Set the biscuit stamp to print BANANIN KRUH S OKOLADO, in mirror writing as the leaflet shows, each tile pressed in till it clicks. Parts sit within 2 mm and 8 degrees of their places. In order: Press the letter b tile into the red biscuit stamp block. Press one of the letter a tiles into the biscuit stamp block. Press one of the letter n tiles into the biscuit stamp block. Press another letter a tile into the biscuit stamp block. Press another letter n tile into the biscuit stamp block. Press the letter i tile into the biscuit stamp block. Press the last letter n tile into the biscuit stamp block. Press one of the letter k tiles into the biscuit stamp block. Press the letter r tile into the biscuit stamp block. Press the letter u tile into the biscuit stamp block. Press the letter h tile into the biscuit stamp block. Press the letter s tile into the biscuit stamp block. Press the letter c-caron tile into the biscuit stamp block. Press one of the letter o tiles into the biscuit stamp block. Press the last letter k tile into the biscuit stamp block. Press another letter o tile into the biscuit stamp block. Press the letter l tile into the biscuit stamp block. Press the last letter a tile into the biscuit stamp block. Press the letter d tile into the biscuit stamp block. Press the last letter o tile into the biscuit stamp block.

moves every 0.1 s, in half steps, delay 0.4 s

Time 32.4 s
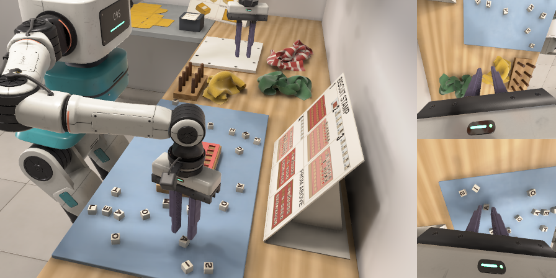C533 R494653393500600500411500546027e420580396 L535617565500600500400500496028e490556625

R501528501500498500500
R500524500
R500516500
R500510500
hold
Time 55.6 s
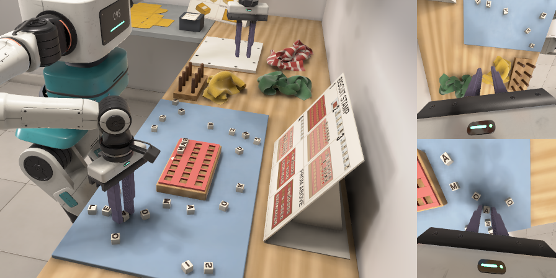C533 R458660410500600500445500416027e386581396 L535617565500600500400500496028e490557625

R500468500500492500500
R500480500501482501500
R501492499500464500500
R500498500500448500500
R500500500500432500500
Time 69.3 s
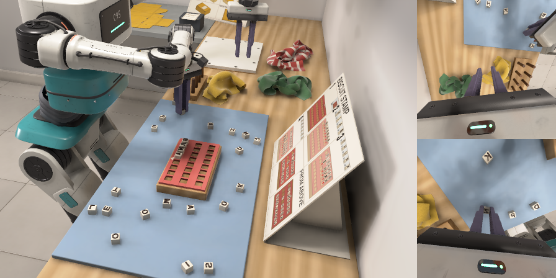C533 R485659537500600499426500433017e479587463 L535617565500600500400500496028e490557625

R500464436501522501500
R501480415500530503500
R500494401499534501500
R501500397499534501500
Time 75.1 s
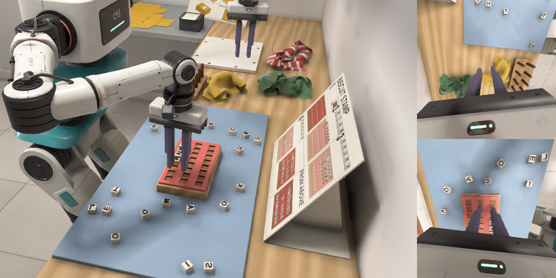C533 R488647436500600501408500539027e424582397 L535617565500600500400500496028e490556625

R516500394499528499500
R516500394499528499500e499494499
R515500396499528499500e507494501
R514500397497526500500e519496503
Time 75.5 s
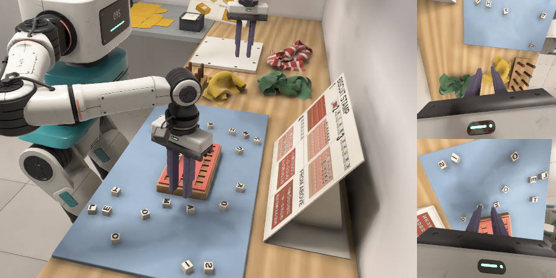C533 R492647412500600500419500558027e419582396 L535617565500600500400500496028e490556625

R514500408497524500500
R513502426499520499500
R508512449499512499500
R505522470497508500500
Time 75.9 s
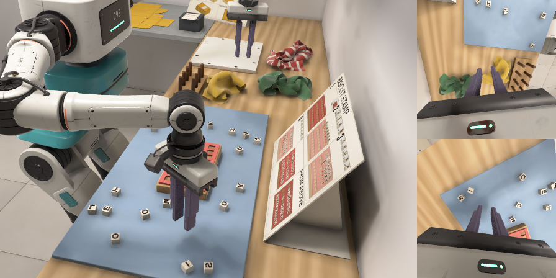C533 R495647389500600501433499574027e420581396 L535617565500600500400500496028e490556625

R503528487
R503526497
R500516500
hold
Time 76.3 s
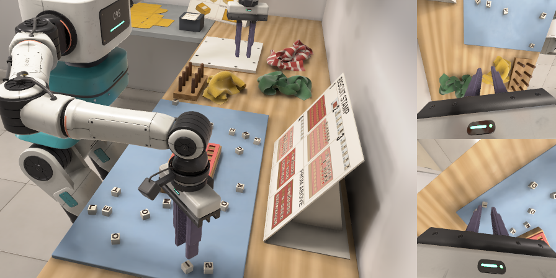C533 R496649377500600501442499581027e425582397 L535617565500600500400500496028e490556625

hold
R500512500
R500524500500498500500
R500528500
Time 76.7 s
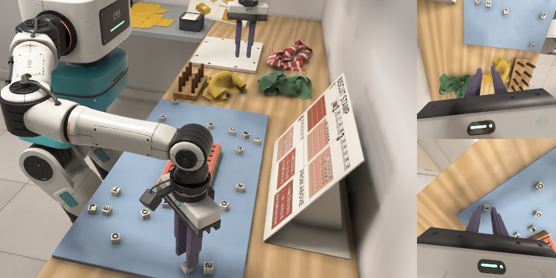C533 R497653376500600500442500582027e425583397 L535617565500600500400500496028e490556625

R500524500
R500516500
R500510500
hold
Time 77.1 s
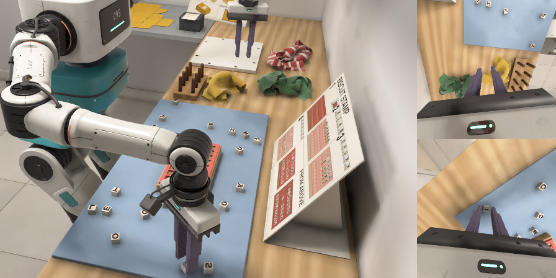C533 R497657376499600500441500581027e425584398 L535617565500600500400500496028e490556625

hold
R501500501501500499473
hold
hold
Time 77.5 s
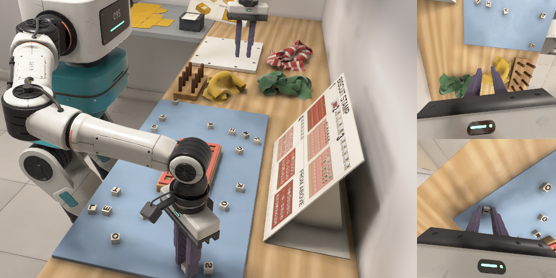C533 R496660376499600500441500581027e425585398 L535617565500600500400500496028e490556625

hold
hold
hold
hold
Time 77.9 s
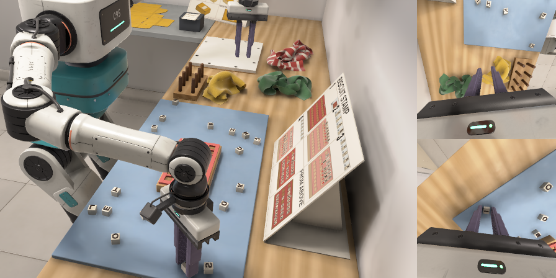C533 R497660376500600500441500581017e425585398 L535617565500600500400500496028e490556625

hold
R500480500
R499460501
R498448509499498501500
R496446520499494501500
R493452542500488500500
R490462563500482500500
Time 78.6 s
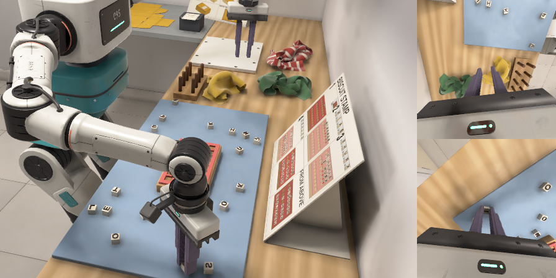C533 R497656376500600500441500581017e424584397 L535617565500600500400500496028e490556625

R486480582501478501500
R487496593501474501500
R483502597501472501500
R483500600503472500500
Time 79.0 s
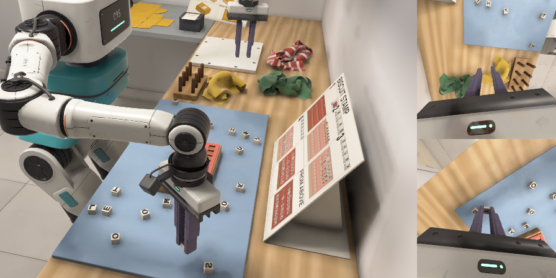C533 R495646383500600499436501577017e420581396 L535617565500600500400500496028e490556625

R483500600503472500500e501494499
R485502599501472501500
R485502599501472501500
R483502600503472503500
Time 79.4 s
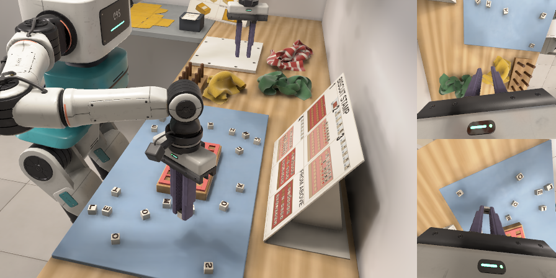C533 R492644404501600499422501562017e417581395 L535617565500600500400500496028e490556625

R485500599501472501500
R484500596501474501500
R487500584501478501500
R489500570501480501500e533494511 Le500502500
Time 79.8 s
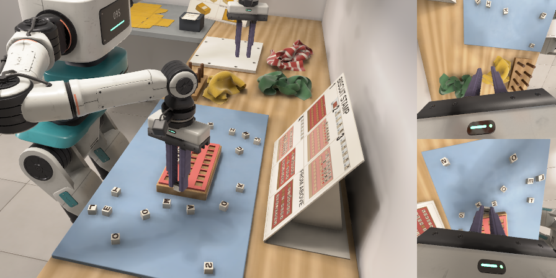C533 R488644426501600499410501544017e420581396 L535617565500600500400500496028e490556625

R492500549503486500500
R496502529501492499500
R499512513
R500520503
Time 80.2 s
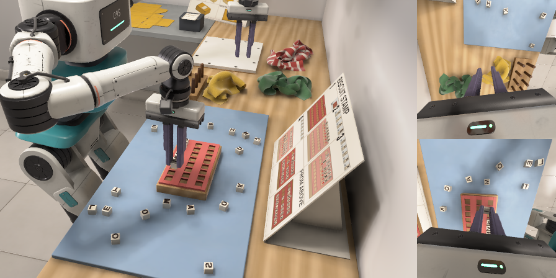C533 R485644446500600499403500526017e428581399 L535617565500600500400500496028e490556625

R500520500
R500514500
hold
hold
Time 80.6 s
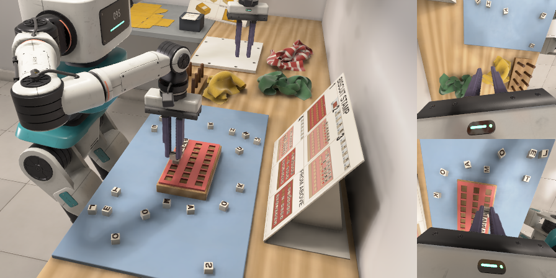C533 R484646451501600500402501521017e430581399 L535617565500600500400500496028e490556625

hold
R500508497
R500516497
R499518499
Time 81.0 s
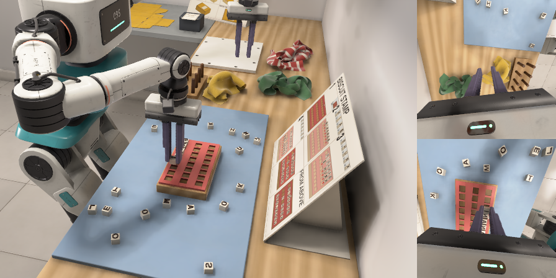C533 R484648451501600500402501521017e430582399 L535617565500600500400500496028e490556625

R500512500
R500508500
R500508500
R500506500
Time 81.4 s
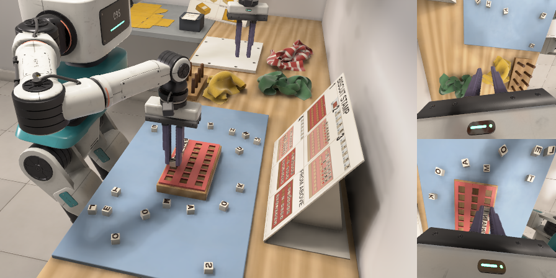C533 R484651451500600500402500521017e430583399 L535617565500600500400500496028e490556625

hold
hold
R500508500
R500518500
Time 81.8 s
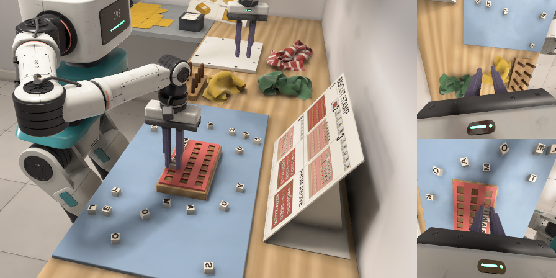C533 R484653451501600500402501521017e430584399 L535617565500600500400500496028e490556625

R500524500
R500528500500500503500
R499528499
R499526499
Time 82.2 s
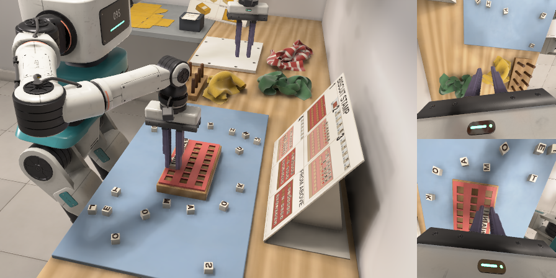C533 R484653451501600500402501521017e430584399 L535617565500600500400500496028e490556625

R499514499
R499502499500500500510
R500500500
hold
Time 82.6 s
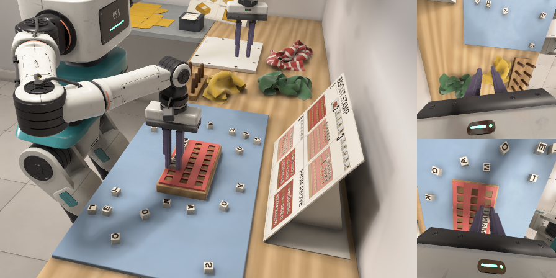C533 R484653451500600500402500521017e430584399 L535617565500600500400500496028e490556625

hold
R500500500
hold
hold
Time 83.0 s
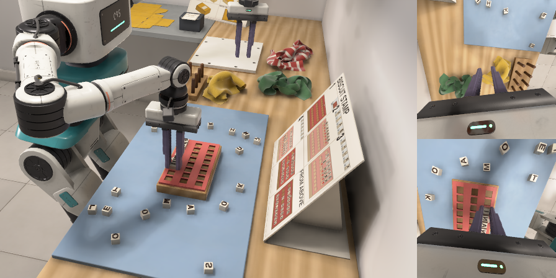C533 R484653451500600500402500521027e430584399 L535617565500600500400500496028e490556625

R500480500
R501462501
R507468507500496500500
R515482516501492501500
R529492528500488503500
R544498541500482500500e560492529
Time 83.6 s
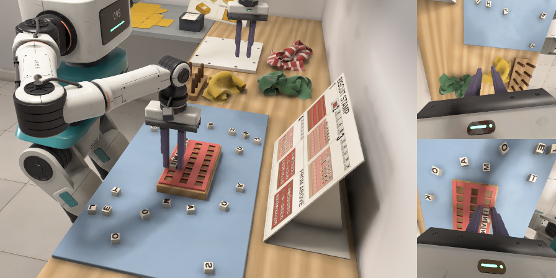C533 R484650451501600500402501521027e430583399 L535617565500600500400500496028e490556625

R557500556499476499500
R566500564500474500500
R569500570500472500500
R569500570501470499500
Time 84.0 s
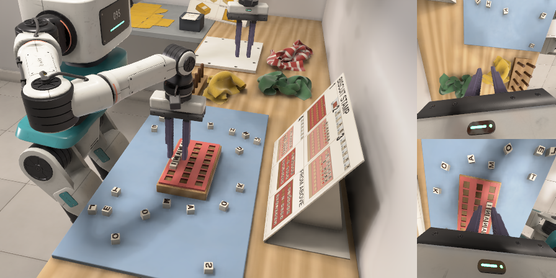C533 R489647456500600500401499513027e439582403 L535617565500600500400500496028e490556625

R569500570501470499500
R571500568500472497500
R571500568500472497500
R571500568501470499500
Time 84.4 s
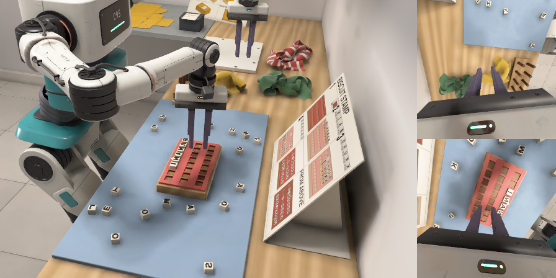C533 R504647471499600500400499492027e457582416 L535617565500600500400500496028e490556625

R571500568501470499500
R569500567500472497500
R563500559501474496500
R551502548501480496500
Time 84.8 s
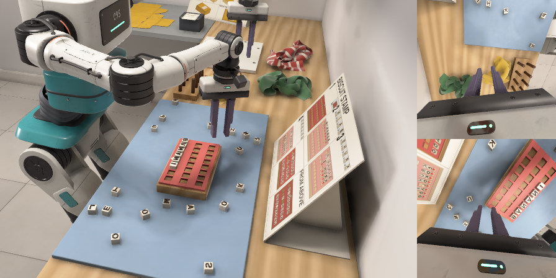C533 R519647486499600500405499470027e470582434 L535617565500600500400500496028e490556625

R536512532500486497500
R524524518500492497500
R512528508
R503526503
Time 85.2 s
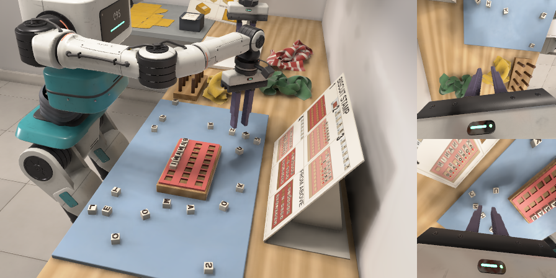C533 R533647500499600500413499451027e477581453 L535617565500600500400500496028e490556625

R500516500
R501506499500498500500
R501500499
R500500500500500500500
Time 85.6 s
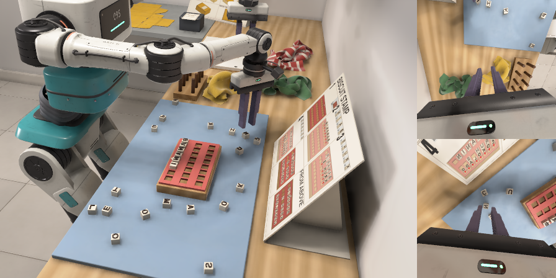C533 R537652504500600500415500447027e478584458 L535617565500600500400500496028e490556625

R500502500
R501512499
R501522499
R501526501
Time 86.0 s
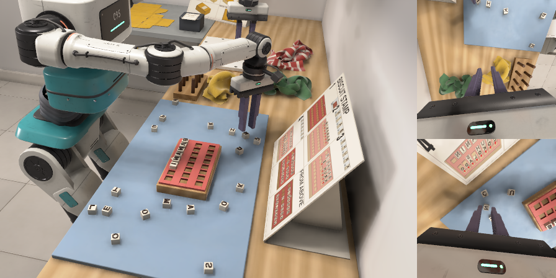C533 R537653504500600500416500446027e478584458 L535617565500600500400500496028e490556625

R501524501
R500516500
R500510500
hold
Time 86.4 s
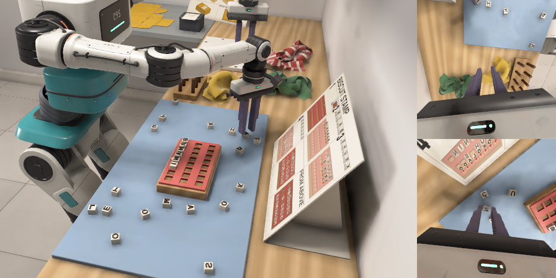C533 R538657504500600500416500446027e478586458 L535617565500600500400500496028e490556625

hold
R500500500500500500473
hold
hold
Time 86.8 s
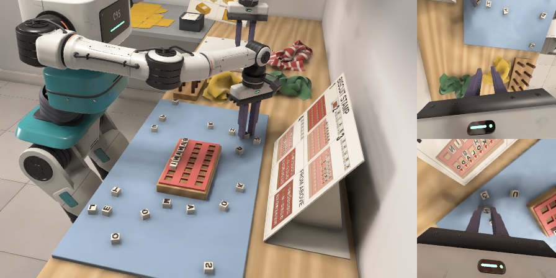C533 R538660504500600500416500446027e478587459 L535617565500600500400500496028e490556625

hold
hold
hold
R500480500 L495504493
R499460499 L491510484
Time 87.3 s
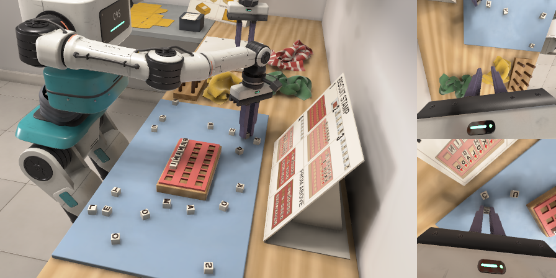C533 R538660504500600500416500446017e478587459 L535617565500600500400500496028e490556625

R491448492500502500500 L483522468
R483446483500506500500 L476536452
R470452468500512500500 L469546438
R456464453501518501500 L463552430
R441480437501524501500 L460554427
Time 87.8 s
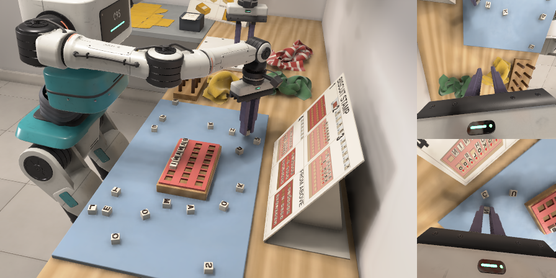C533 R537654503500600500416500446017e478584456 L533619562500600500400500496028e491557623

R431494428500528503500 L459554426
R428500425500530503500 L460554424
R429502423500530503500 L462554426
R427502422500530503500 L462552426
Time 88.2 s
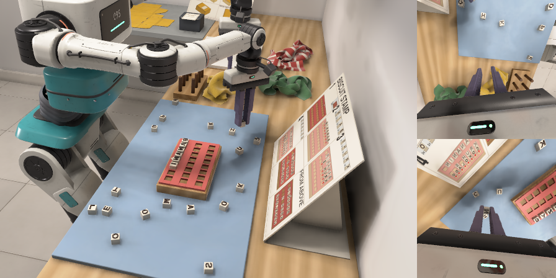C533 R529644495501600500410501456017e473580440 L526630548500600500400500496028e495560615

R426502424500530503500 L460546427
R426502424500530503500 L465528437e507504444
R427502422500530503500 L473510449
R429500423499530501500 L482510463
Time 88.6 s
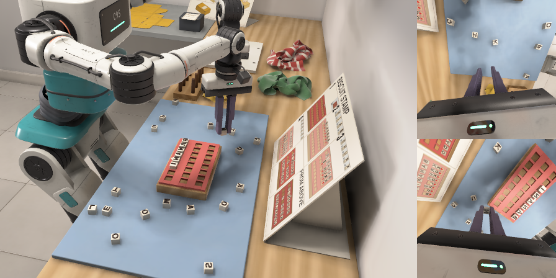C533 R514644478501600500403501478017e460581420 L517642531500600501400500496028e500564601

R429500426499528501500 L489522477
R437502436500524503500 L495528490
R449502446500520503500e433494470 L499526499
R465502461500514503500 L501516501
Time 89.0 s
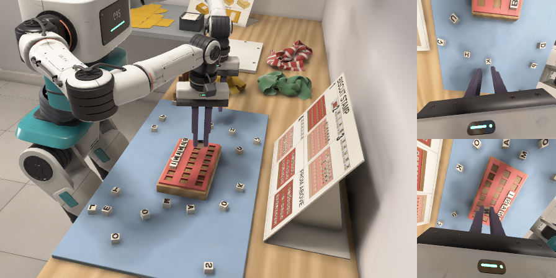C533 R497644461501600501400501501017e442581405 L510647518500600500400500496028e501565590

R480504477499510501500
R490512491
R497518497
R501518499
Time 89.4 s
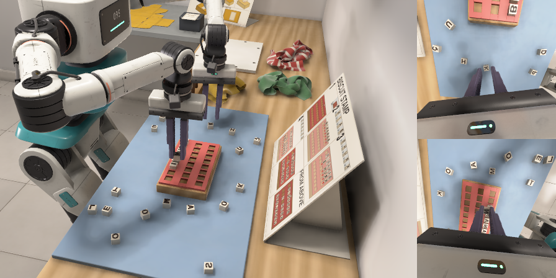C533 R485644447501600500402501518017e427581398 L509653516500600500400500496028e501568589

R500514500
hold
R500502500
hold
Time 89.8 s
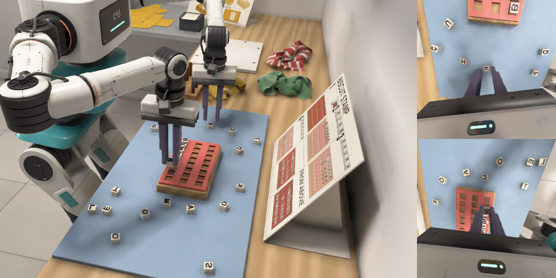C533 R483647445500600500402500521017e425582397 L509653516500600500400500496028e501568589

hold
R501508499
R501516499
R500516500
R500512500
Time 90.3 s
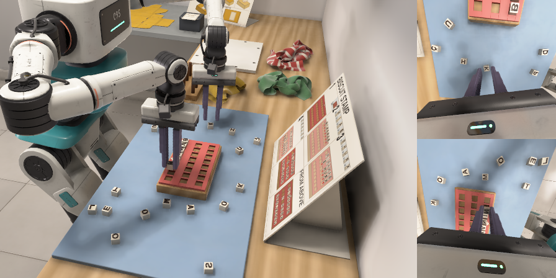C533 R483648445500600500402500521017e425582397 L509653516500600500400500496028e501568589

R500508500
R500508500
hold
R500502500
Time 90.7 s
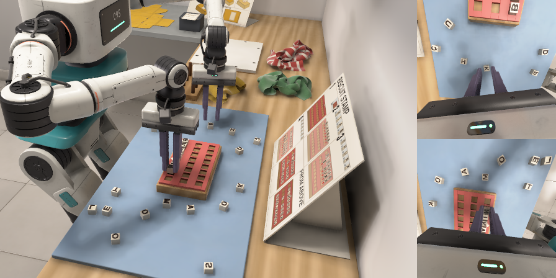C533 R483652445500600500402500521017e425583397 L509653516500600500400500496028e501568589

hold
hold
R500508500 L499508501
R500518500 L499516501
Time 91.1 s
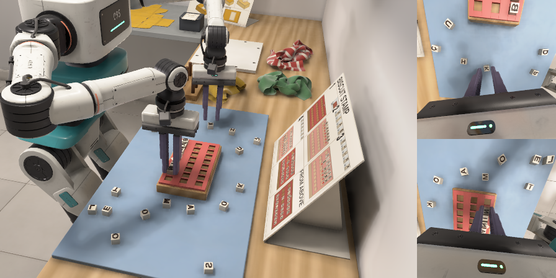C533 R483653445500600500402500521017e425583397 L509653516500600500400500496028e501568589

R500524500 L500518500
R500528500 L501518499
L503520500
L503520500
R500514500 L503514497
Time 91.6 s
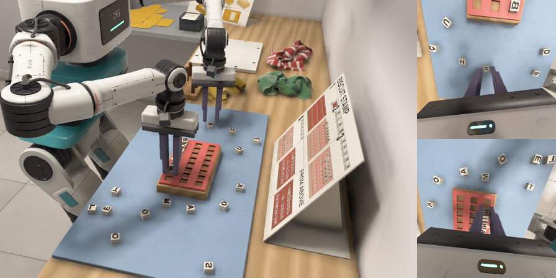C533 R483653445501600500402501521017e425584397 L509656517500600500400500496028e502569589

R500502500 L501508499
R500500500
L500500500
R500500500500500500510 L500500500500500500473
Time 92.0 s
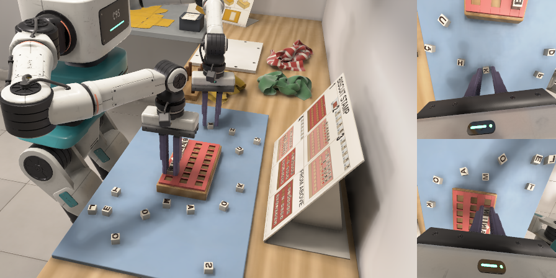C533 R483653445501600500402501521017e425584397 L509659517500600500400500496028e502572588

hold
hold
L500500500
hold
hold
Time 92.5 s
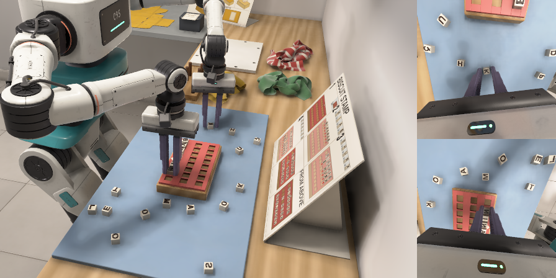C533 R483653445500600500402500521017e425584397 L509660516500600500400500496028e502572588

hold
hold
R500480500 L500480500
R500462500500498500500 L500460500
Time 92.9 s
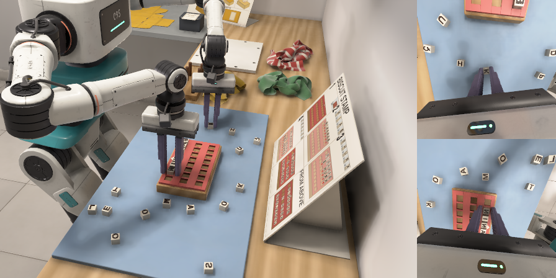C533 R483653445500600500402500521027e425584397 L509660516500600500400500496017e502572588

R497468500500492500500 L498448496500492500500
R496482499500484500500 L498446490500480500500
R494490495499468501500 L496452483501464501500
R491496495499452501500 L494464476501448501500
R488500492500438500500e486494495 L493482469500432500500
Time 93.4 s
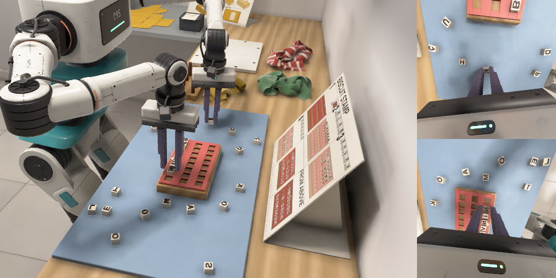C533 R483648445500600500402500518027e425582397 L509652516500600500400500494017e501568589

R485502492501428501500e481492494 L491494465500422500500
R485500492501422501500 L491500462499418499500
R487502491500422500500 L492500461499416499500e491484459
R487502491500422500500 L492500461500416500500
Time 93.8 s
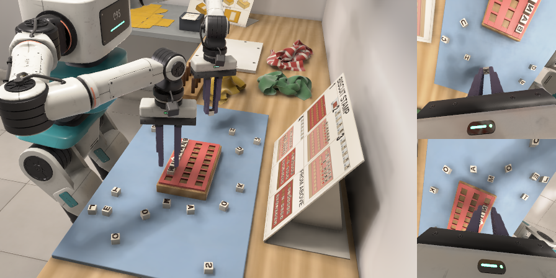C533 R481647444500600500401500483027e423581397 L508644511500600500410500456017e500563584

R484500491500422500500 L489500461500416500500
R484500491500424500500 L491500462500416500500
R487500491500424500500 L491500462499416499500
R485500492500422500500 L491500462499414499500
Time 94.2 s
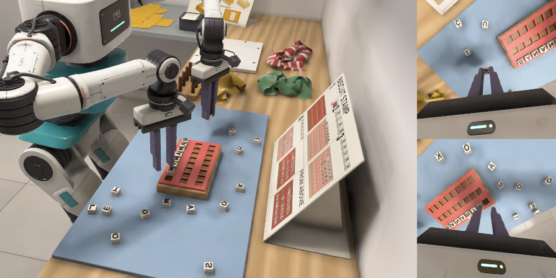C533 R478647442500600500428500430027e419581396 L506644502500600500455500411017e498561575

R485500492500422500500 L491500462500414500500
R487500491500422500500 L491500462500416500500
R485500492500422500500 L491500462500416500500
R485500492500422500500e480494496 L491500462500416500500
